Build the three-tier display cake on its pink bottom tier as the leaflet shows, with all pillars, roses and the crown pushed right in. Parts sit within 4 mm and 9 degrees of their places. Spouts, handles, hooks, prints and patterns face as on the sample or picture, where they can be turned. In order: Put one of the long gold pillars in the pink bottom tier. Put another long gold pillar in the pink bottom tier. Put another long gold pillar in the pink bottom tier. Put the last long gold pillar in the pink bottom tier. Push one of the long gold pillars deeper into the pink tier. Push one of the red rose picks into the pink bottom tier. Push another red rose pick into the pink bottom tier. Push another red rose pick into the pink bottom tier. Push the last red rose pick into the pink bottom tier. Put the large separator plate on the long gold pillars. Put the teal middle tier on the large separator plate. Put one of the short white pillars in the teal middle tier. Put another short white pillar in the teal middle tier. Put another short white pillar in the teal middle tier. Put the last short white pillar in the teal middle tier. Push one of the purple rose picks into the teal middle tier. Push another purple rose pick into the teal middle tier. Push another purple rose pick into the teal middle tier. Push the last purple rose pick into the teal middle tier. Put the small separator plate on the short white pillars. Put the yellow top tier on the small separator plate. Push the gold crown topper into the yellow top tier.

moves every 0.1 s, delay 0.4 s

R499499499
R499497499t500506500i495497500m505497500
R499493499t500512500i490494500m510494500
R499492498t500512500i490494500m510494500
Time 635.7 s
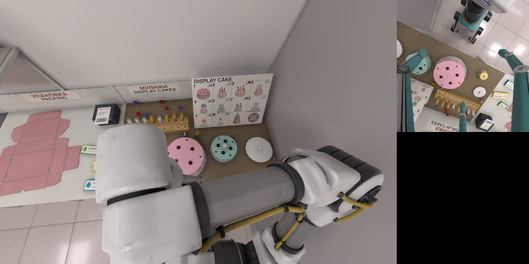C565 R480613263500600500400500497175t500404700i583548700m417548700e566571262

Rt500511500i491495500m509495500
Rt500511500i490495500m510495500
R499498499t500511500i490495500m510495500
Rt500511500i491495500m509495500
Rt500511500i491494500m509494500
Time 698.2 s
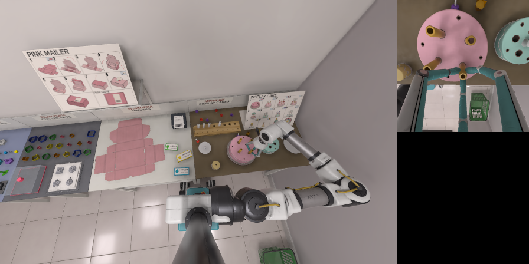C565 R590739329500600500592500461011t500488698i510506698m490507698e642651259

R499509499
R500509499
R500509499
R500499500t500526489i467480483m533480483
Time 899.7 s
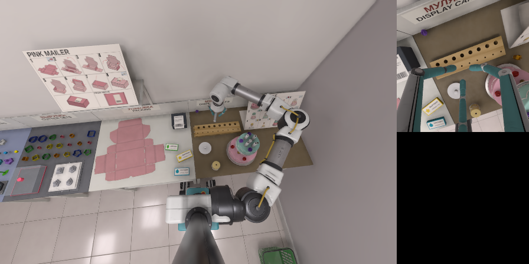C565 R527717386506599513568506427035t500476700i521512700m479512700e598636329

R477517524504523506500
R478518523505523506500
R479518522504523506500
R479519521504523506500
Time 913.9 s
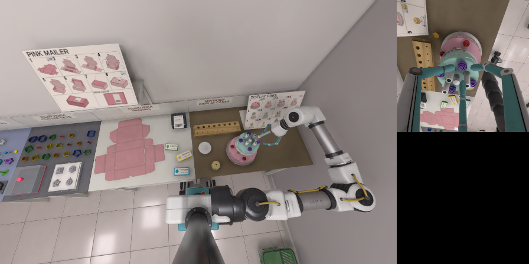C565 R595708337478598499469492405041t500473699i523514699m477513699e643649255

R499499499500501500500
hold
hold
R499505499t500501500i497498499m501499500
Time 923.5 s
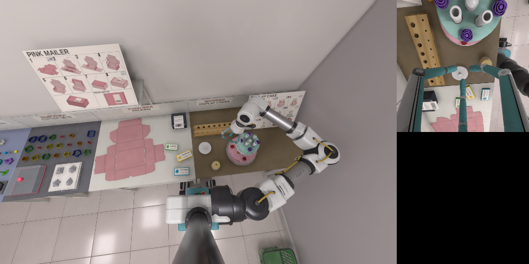C565 R542714342490599499452495412032t500478700i519511699m481511699e626651304

R457556502501500497500
R463559502500500497500
R470559501500500497500e470528518
R478557500e475526512
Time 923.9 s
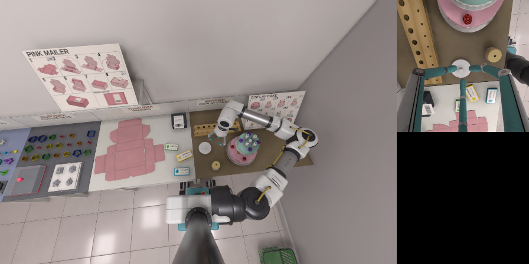C565 R525729343495600499452497412032t500478700i519511699m481511699e611658320

R486547500501500498500
R493535499
R497520499
hold
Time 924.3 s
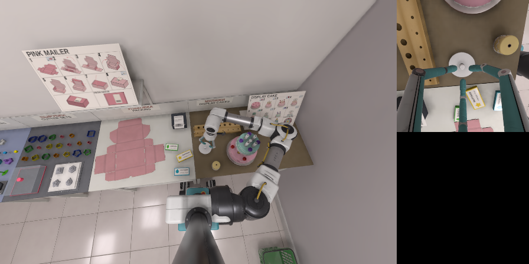C565 R514749344499600499452499412032t500478700i519511699m481511699e600667327

hold
hold
hold
R498505500
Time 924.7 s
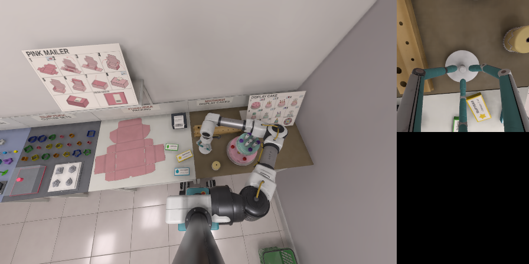C565 R512760344500600499452500412032t500478700i519511699m481511699e597671328

R497512500
R497518500
R498519500
R499514500
hold
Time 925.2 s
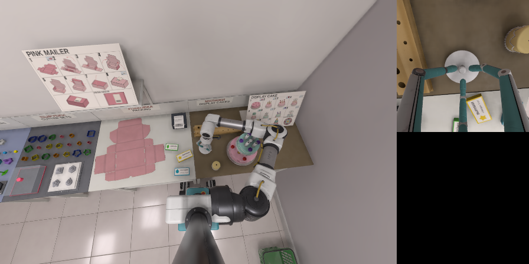C565 R512761344500600500452500412032t500478700i519511699m481511699e597672328

hold
Rt500503500i498499500m502499500
Rt500505500i496497500m507496500
Rt500505500m504498500
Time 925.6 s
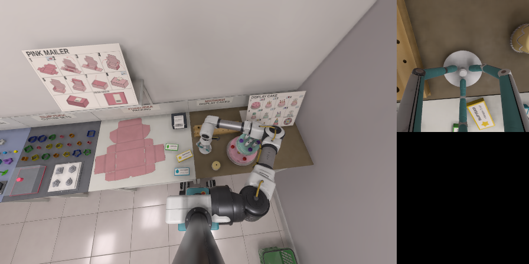C565 R511767345500600500452500412032t500478700i519511699m481511699e596675328

Rt500505500i496498500m504498500
Rt500505500i496498500m503498500
Ri496498500
Rt500505498i494496498m505496498
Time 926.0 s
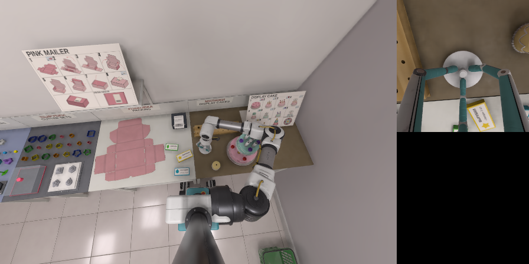C565 R511767345500600500452500412024t500482700i517510699m485509699e596675328

Rt500510496i487492495m513492495
R499498499t500515494i481489492m519489492
R500491499i481488492
R500482499500500501500m519490492
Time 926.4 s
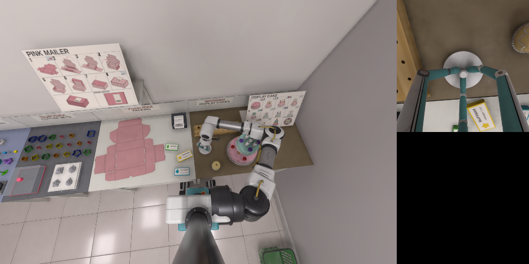C565 R511767345500600500452500412017t500486700i514508700m487508700e596675328

R504466499499500503500t500514495i481487491m519489492
R510453499497500505500
R519442499496500508500
R526438498494500510500
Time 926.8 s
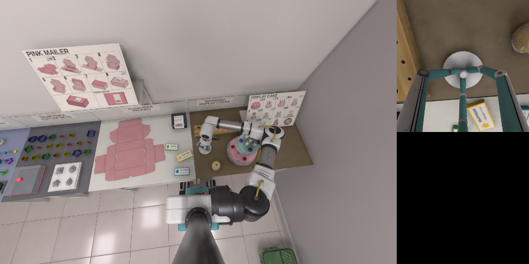C565 R512766344500600500452500412014t500487699i512508699m489507699e597674328

R533438499493500511500
R538439498493500512500e547477460
R542441499492500513500e547478455
R544442498492500514500
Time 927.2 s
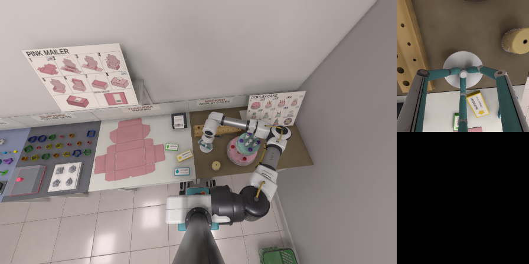C565 R515752344494600497452494413014t500487699i512508699m489507699e607667323

R546444498492500515500
R547446498492500515500
R549447498491500515500
R550449498491500515500
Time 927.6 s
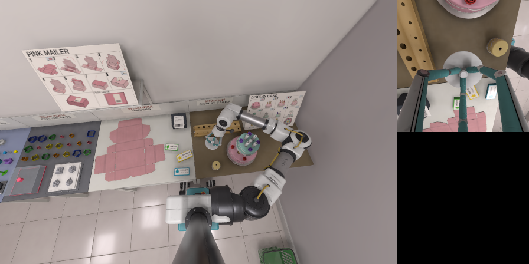C565 R527732344480597489454481414014t500487699i512508699m489507699e622660309

R551450498491500515500
R551451498492500514500
R552452497492500514500
R553453497492499513500
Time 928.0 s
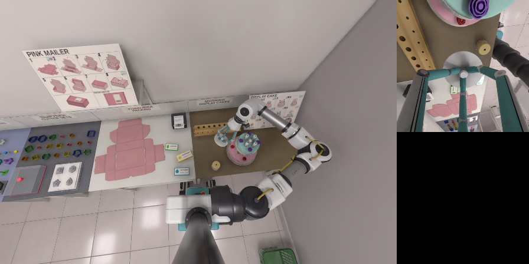C565 R543712343462590479459463417014t500487699i512508699m489507699e632656294

R554454497492499513500
R555456497493499512500
R553459496494500511500
R550464496495500509500
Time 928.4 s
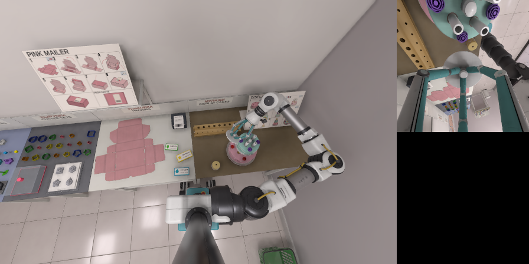C565 R557698342449582472465451420014t500487699i512508699m489507699e636654284

R541474496496500507500
R530484497497500504500
R517493497
hold
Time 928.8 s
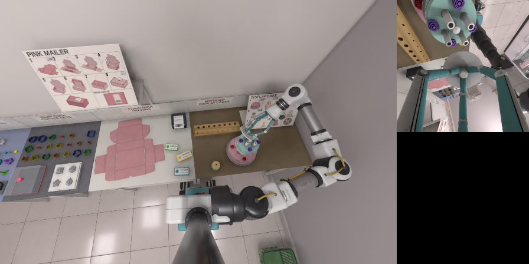C565 R574683341439571466473441424014t500487699i513508699m489507699e638653280

hold
Rt500513495m519490491
hold
hold
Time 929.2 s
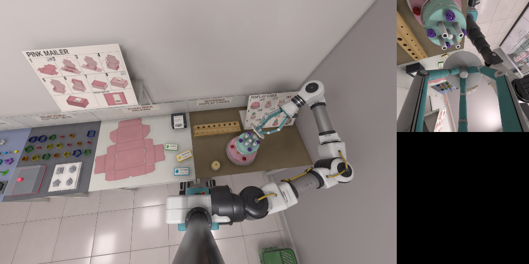C565 R584678340435567464476437426014t500487699i512508699m489507699e638652280

R496503498503497496500
R493508497507494492500
R490512496511491487500
R490513496514489485500
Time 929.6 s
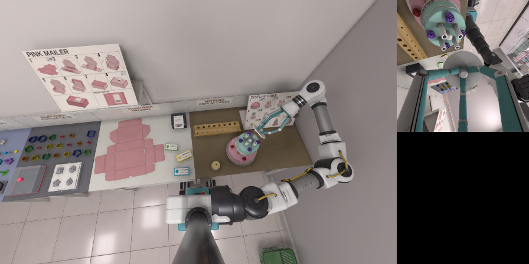C565 R584678340435567464476437426014t500487698i513507699m489507698e638652280

R490513496515489484500e502492497
R491513495515488483500
R491513495515488483500
R491513495515488483500
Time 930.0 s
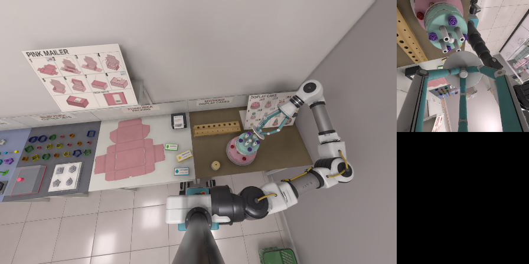C565 R583682340444575465476445420014t500487698i513507699m489507698e637651280

R491513495515489484500
R491513495515489484500
R491514494515488483500i480488491m518490493
R491515494515488483500
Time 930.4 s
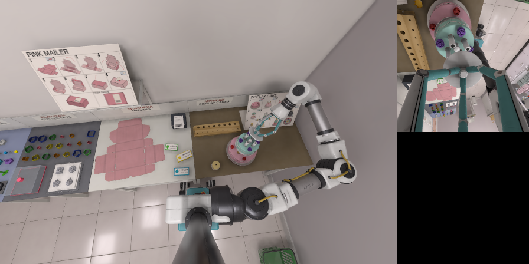C565 R582687339464589473479464409014t500487698i513507699m489507698e638649279

R491516495514489485500
R493516495512491487500
R495511496508494491500
hold
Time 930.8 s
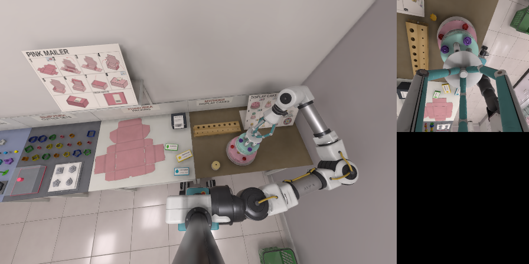C565 R581693339485598485486483402014t500487698i513507699m489507698e638648279

hold
hold
hold
R499500499
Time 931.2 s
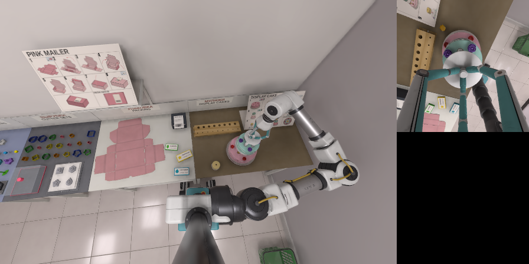C565 R580698338500600497494497400014t500487698i513507699m489507699e639648278

R499502498500501499500
R499505498501501499500
R499506498
R499506498
R499506499
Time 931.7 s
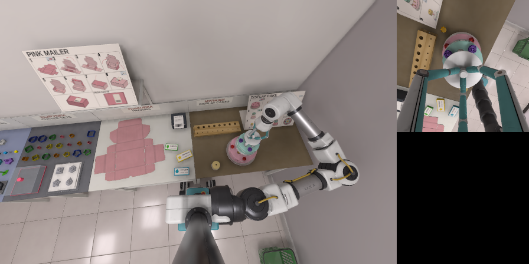C565 R580699338500600498495498400014t500487698i513507699m489507699e639648278

R499506499
R499505500
R499505500
R499505499
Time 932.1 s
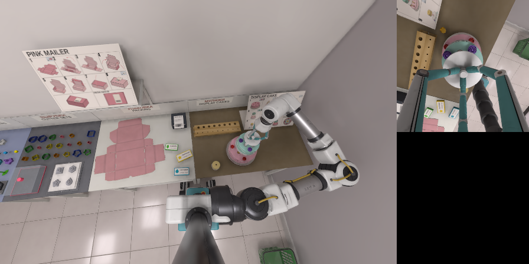C565 R581701338501600499494499400014t500487698i513507699m489507699e639649277

R498506499
R498505499
R499498499
Rt501513497i479489491
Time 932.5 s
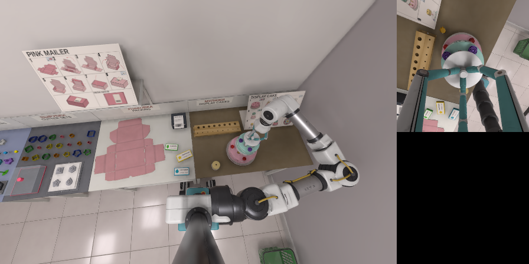C565 R581703338501600498494498400014t500487698i513507699m489507699e639649277

hold
hold
hold
hold
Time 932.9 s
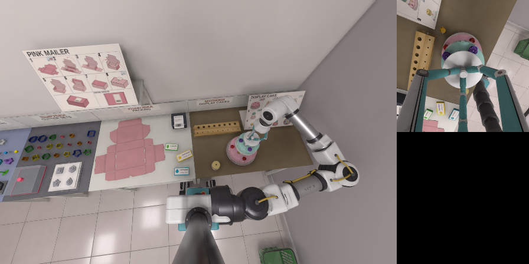C565 R581703338501600498494499400014t500487698i513507699m489507698e639649277

Rt500507498i489493496m510494496
R498498499t500501500i499499500m501499500
Rt500499500i501500500m499500500
Rt500498500i501501500m499501500
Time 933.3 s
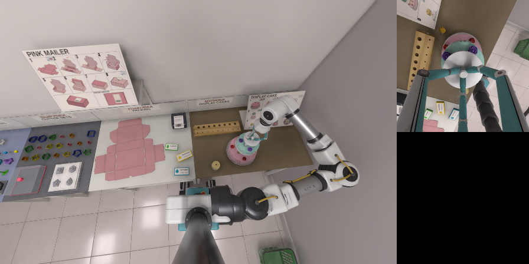C565 R581703338501600499494499400014t500487699i512507699m489507699e639649277

R499498499i501501499m499501499
Rt500498500i502501500m498501500
Rt500493500i506503500m494503500
Rt500493500m494503501
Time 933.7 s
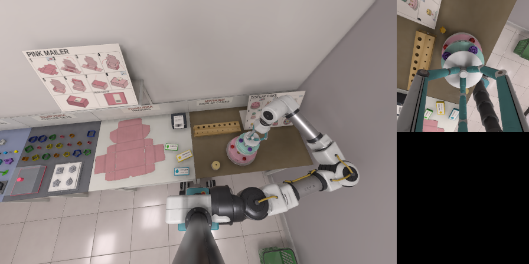C565 R581703338501600499494499400018t500485699i514508699m487508699e639649277

Ri503502500
Rm498501500
hold
hold
hold
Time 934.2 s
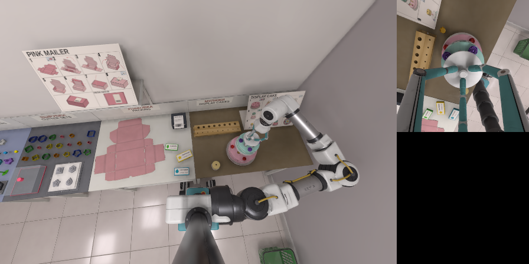C565 R581703338501600499494499400032t500478699i520511699m482511699e639649277

R498490499t500494500i505503500m495503500
R497482498t500488500i510506500m490506500
R492476496t500484500i514508500m486508500
R485479491t500488500i512506500m488507500
R471491483
R458505476
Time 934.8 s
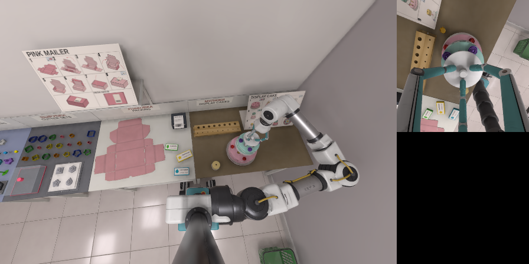C565 R581701338501600499494499400044t500471699i524514699m476514699e639649277

R449519470500499500500t500499500
R445530468
R446538468500499500500
R447542469e489511525
